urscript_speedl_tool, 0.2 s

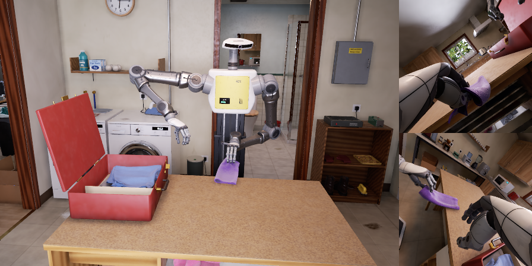R -93 541 1769, 11 99 -8, 76 -14 -64, 44, tips 14 21 134, 25 81 135, 6 81 135, -11 82 132. L 192 674 1805, -12 77 -63, 15 64 76, 0, tips 18 -45 133, 25 -61 136, 6 -62 136, -11 -55 132. Base. Camera 729, 0 27 96, 100 -1 0

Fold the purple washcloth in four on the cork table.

speedl(in_tool([0.000, 0.000, 0.000, 0.00, 0.00, 0.00]), a=5) # right
rq_move(147) # right
set_thumb([0.000, 0.000, 0.000]) # right
set_index([0.000, 0.000, 0.000]) # right
set_middle([0.000, 0.000, 0.000]) # right
set_ring([0.000, 0.000, 0.000]) # right
speedl(in_tool([0.000, 0.000, 0.000, 0.00, 0.00, 0.00]), a=5) # left
rq_move(255) # left
set_thumb([0.000, 0.000, 0.000]) # left
set_index([0.000, 0.000, 0.000]) # left
set_middle([-0.004, 0.006, 0.000]) # left
set_ring([0.000, 0.005, 0.000]) # left
set_base([0.000, 0.000, 0.00])
